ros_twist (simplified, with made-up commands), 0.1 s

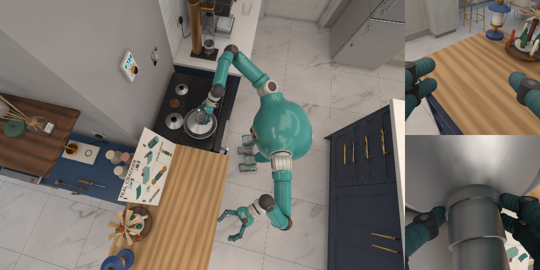R 516 -61 1064, 44 32 -84, -46 88 9, 49, tips 0 -34 145, 12 34 147, -12 31 147. L 400 559 1159, 81 49 -32, 52 -86 -1, 74, tips 0 46 146, 12 -45 146, -12 -45 147. Base. Camera 482 417 2135, 2 -33 -95, -100 2 -3

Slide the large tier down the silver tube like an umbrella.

right_twist: {linear: {x: 0.000, y: -0.001, z: -0.012}, angular: {x: 0.00, y: 0.00, z: 0.00}}
right_gripper: {position: 0.034}
right_thumb: {thumb_x: 0.000, thumb_y: 0.000, thumb_z: 0.000}
right_index: {index_x: 0.000, index_y: 0.000, index_z: 0.000}
right_middle: {middle_x: 0.000, middle_y: 0.000, middle_z: 0.000}
left_twist: {linear: {x: 0.000, y: 0.000, z: 0.000}, angular: {x: 0.00, y: 0.00, z: 0.00}}
left_gripper: {position: 0.074}
left_thumb: {thumb_x: 0.000, thumb_y: 0.000, thumb_z: 0.000}
left_index: {index_x: 0.000, index_y: 0.000, index_z: 0.000}
left_middle: {middle_x: 0.000, middle_y: 0.000, middle_z: 0.000}
cmd_vel: {linear: {x: 0.000, y: 0.000}, angular: {z: 0.00}}
